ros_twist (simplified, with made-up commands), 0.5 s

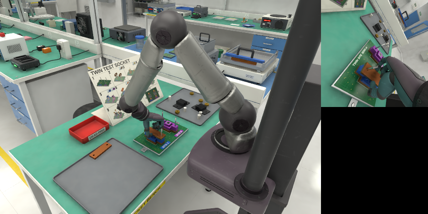R 397 13 47, -26 1 -96, -1 -100 -1, 19, tips 17 23 107, 18 69 108, 6 45 63, -10 43 56, -22 41 51. Base. Camera -96 616 680, 52 -67 -53, -79 -62 1

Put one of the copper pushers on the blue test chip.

twist: {linear: {x: 0.000, y: 0.000, z: -0.002}, angular: {x: 0.00, y: 0.00, z: 0.00}}
gripper: {position: 0.035}
thumb: {thumb_x: -0.007, thumb_y: -0.057, thumb_z: 0.028}
index: {index_x: -0.008, index_y: 0.061, index_z: 0.032}
middle: {middle_x: 0.000, middle_y: -0.002, middle_z: 0.009}
ring: {ring_x: 0.000, ring_y: -0.003, ring_z: 0.006}
little: {little_x: 0.000, little_y: -0.002, little_z: 0.003}
cmd_vel: {linear: {x: 0.000, y: 0.000}, angular: {z: 0.000}}
